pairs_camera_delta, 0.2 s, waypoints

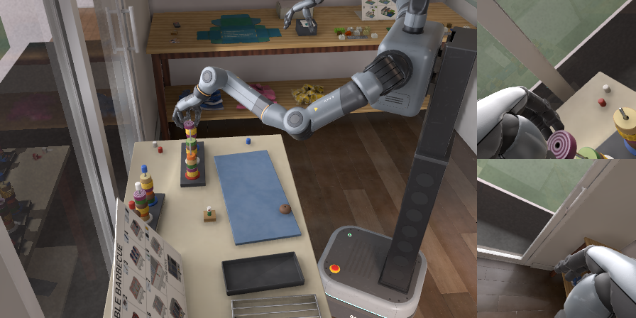R 261 -565 1978, 1 80 60, -89 -27 38, 96, tips 17 -13 122, 29 106 123, 6 107 125, -18 107 121. L -187 -136 1727, 2 81 59, 100 -1 -2, 34, tips 16 -21 123, 26 -72 124, 6 -71 125, -13 -42 57. Base. Camera 1121, -1 -80 -60

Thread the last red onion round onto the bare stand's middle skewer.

R: position x=+0 y=+0 z=-1 | L: position x=-1 y=+4 z=+6 rotation rx=+0.5 ry=+0.1 rz=+0.7 grip=-15 thumb thumb_x=+1 thumb_y=-6 thumb_z=-1 index index_x=+0 index_y=+3 index_z=-1 middle middle_x=+0 middle_y=+3 middle_z=-1 ring ring_x=+0 ring_y=+0 ring_z=+0 | base forward=+0 left=+0 turn_left=+0.0
